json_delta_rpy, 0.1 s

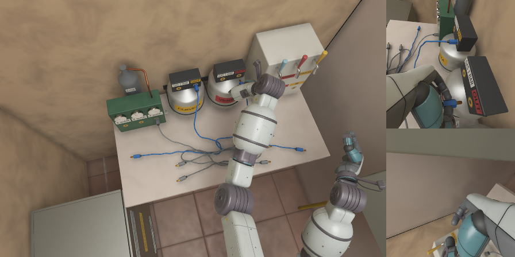R 697 -123 358, 95 19 25, 31 -61 -73, 17, tips 24 32 133, 25 85 136, 9 54 93. L 947 250 210, 67 -16 -72, 35 -79 50, 4, tips 20 -39 133, 27 -72 135, 9 -56 77. Base. Camera 311 420 1243, 36 3 -93, 9 -100 0

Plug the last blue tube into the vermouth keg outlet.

{"left": {"position": {"x": 2.0, "y": 0.7, "z": 0.5}, "rotation": {"roll": 0.3, "pitch": -0.3, "yaw": 0.0}, "grip": 0.00}}
